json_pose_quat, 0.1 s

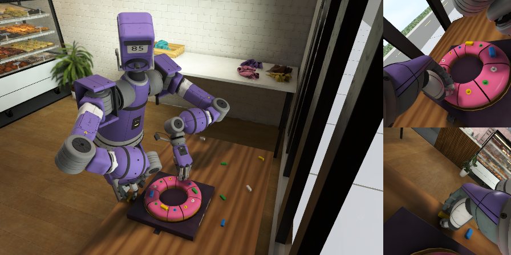R 241 -236 23, 0 0 -100, -94 -35 0, 23, tips 15 28 124, 24 65 125, 7 66 125, -10 40 66. L 372 -54 84, 2 -3 -100, -91 42 -3, 6, tips 15 -36 124, 26 -55 125, 7 -58 124, -10 -43 56. Base. Camera 924 -733 855, -51 69 -51, 79 61 3
{"right": {"position": [0.241, -0.236, 0.023], "rotation": [0.002, -0.822, 0.570, -0.001], "gripper": 0.023, "thumb": [0.015, 0.028, 0.124], "index": [0.024, 0.065, 0.125], "middle": [0.007, 0.066, 0.125], "ring": [-0.010, 0.040, 0.066]}, "left": {"position": [0.372, -0.054, 0.084], "rotation": [0.001, -0.540, 0.842, -0.019], "gripper": 0.006, "thumb": [0.015, -0.036, 0.124], "index": [0.026, -0.055, 0.125], "middle": [0.007, -0.058, 0.124], "ring": [-0.010, -0.043, 0.056]}, "base": [0.000, 0.000, 0.000]}

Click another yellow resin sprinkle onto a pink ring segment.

{"right": {"position": [0.241, -0.236, 0.019], "gripper": 0.013, "thumb": [0.015, 0.033, 0.124], "index": [0.024, 0.060, 0.125], "middle": [0.007, 0.061, 0.125]}, "left": {"position": [0.373, -0.053, 0.081], "gripper": 0.000, "thumb": [0.022, -0.078, 0.099], "index": [0.019, -0.034, 0.115], "middle": [0.004, -0.037, 0.113], "ring": [-0.010, -0.042, 0.056]}}
